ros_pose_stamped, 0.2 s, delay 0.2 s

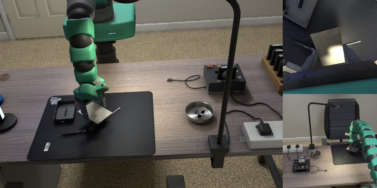R 723 46 62, 0 1 -100, -75 66 1, 75. Camera 1578 265 804, -78 -4 -62, 0 100 -6
pose: {position: {x: 0.7228, y: 0.0464, z: 0.0625}, orientation: {x: 0.412, y: -0.911, z: -0.003, w: 0.000}}
gripper: {position: 0.0748}

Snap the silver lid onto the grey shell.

pose: {position: {x: 0.7039, y: -0.0046, z: 0.0638}, orientation: {x: 0.268, y: -0.963, z: -0.006, w: 0.002}}
gripper: {position: 0.0649}
